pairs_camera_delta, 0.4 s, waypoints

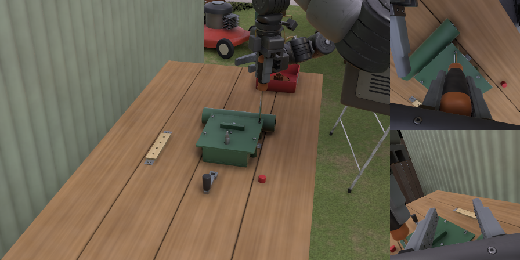R 148 -191 1411, -84 27 -47, -54 -41 74, 54. L 185 -149 1322, -4 88 48, 34 46 -82, 29. Base. Camera 721, -1 -87 -49

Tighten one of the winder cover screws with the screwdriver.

R: position x=+0 y=+0 z=+1 rotation rx=+0.0 ry=+0.0 rz=-0.2 | L: position x=+0 y=-4 z=-2 rotation rx=+0.2 ry=+19.5 rz=+10.6 grip=-28 | base forward=+0 left=+0 turn_left=+0.0
